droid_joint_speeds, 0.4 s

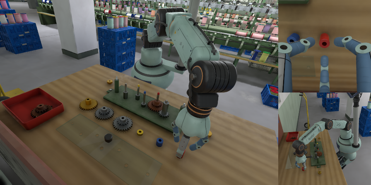R joints -40 54 45 -7 74 -19, 500 433 54, 0 -1 -100, 49 87 -1, 43, tips 0 -30 146, 25 15 146, -25 14 146. Torso joints 227. Base. Camera 841 449 446, -72 -42 -55, -54 84 8

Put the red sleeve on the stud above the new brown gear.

[0.00, 0.02, 0.04, 0.00, -0.05, 0.01, 0.76, 0.000, 0.012, 0.000, -0.011, -0.007, 0.000, 0.011, -0.006, 0.000, 0.000, 0.000, 0.000, 0.000]
